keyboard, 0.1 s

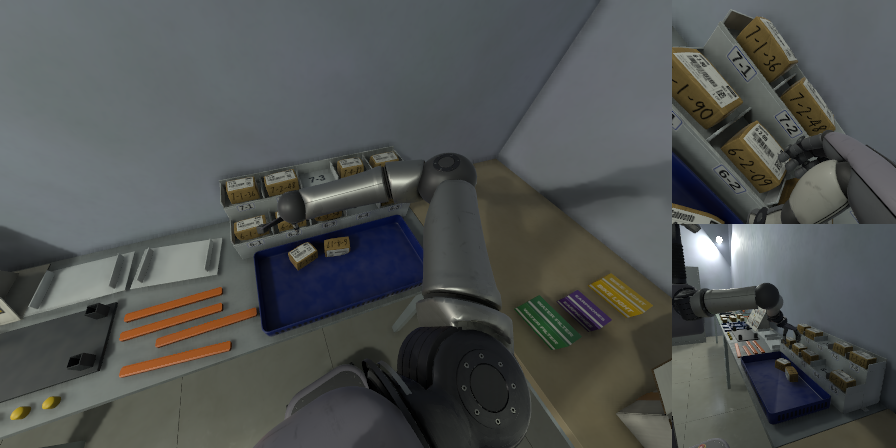R -124 523 425, 2 100 8, -27 -7 96, 55, tips 12 6 105, 18 73 105, 3 73 105, -11 73 102. Base. Head -29 52. Camera 688, 0 79 61, 100 0 0

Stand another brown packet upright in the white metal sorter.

> d24 f9 s2 k2 e1 j4
